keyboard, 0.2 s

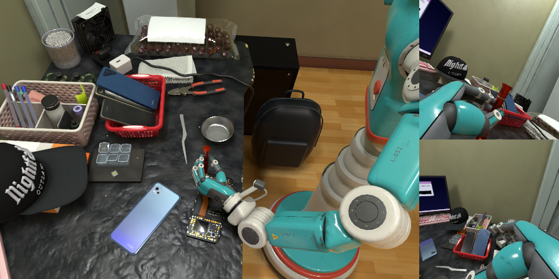R 66 288 687, -17 61 -77, -98 -5 17, 63, tips 10 -8 81, 14 69 82, 3 70 83, -8 70 80, -19 69 68. L 6 538 355, -16 -3 99, 95 26 16, 6, tips 12 -25 81, 13 -42 84, 2 -40 83, -9 -39 81, -14 -26 40. Camera 632, 2 80 60, 100 -2 0

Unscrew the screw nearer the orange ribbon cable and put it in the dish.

L> f1 q7 x6
